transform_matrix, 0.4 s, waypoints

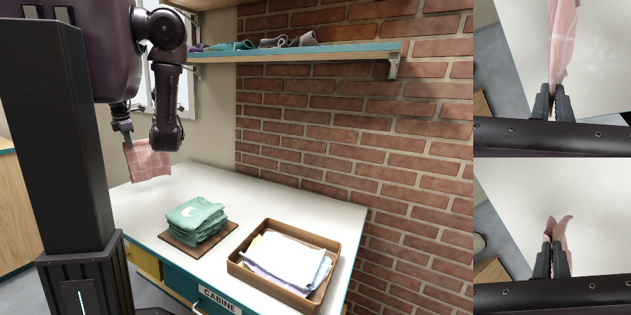R 463 -123 245, 15 4 -99, -86 -49 -15, 3. L 385 13 244, 20 -5 -98, -86 -48 -15, 8. Base. Camera -668 -325 530, 94 -12 -32, -12 -99 1
right matrix: 0.487 -0.861 0.148 0.463 -0.873 -0.486 0.044 -0.123 0.034 -0.150 -0.988 0.245; gripper: 0.003
left matrix: 0.467 -0.862 0.198 0.385 -0.873 -0.485 -0.052 0.013 0.141 -0.149 -0.979 0.244; gripper: 0.008
base: 0.000 0.000 0.000

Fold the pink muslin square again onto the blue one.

right matrix: 0.315 -0.921 0.229 0.472 -0.948 -0.314 0.042 -0.103 0.033 -0.231 -0.972 0.273; gripper: 0.004
left matrix: 0.282 -0.925 0.255 0.420 -0.951 -0.306 -0.055 0.046 0.129 -0.227 -0.965 0.273; gripper: 0.006
